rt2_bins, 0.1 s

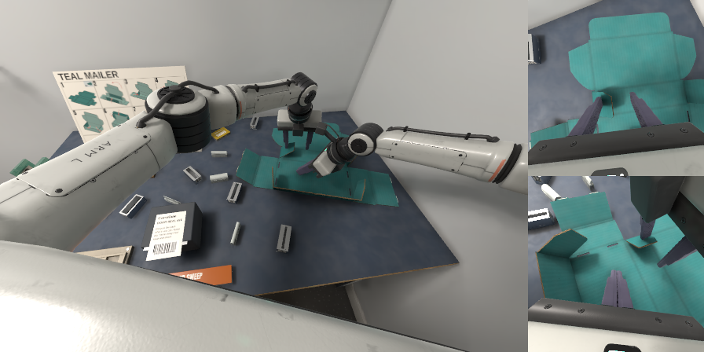R 567 -32 19, 26 45 -85, 88 -47 2, 0. L 666 -3 48, 29 -7 -95, 4 -100 8, 66. Base. Head 12 52. Camera 141 15 507, 60 13 -79, 21 -98 0

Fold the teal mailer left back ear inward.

0 128 128 128 128 128 128 245 128 126 125 128 128 128 124 128 128 128 128 128
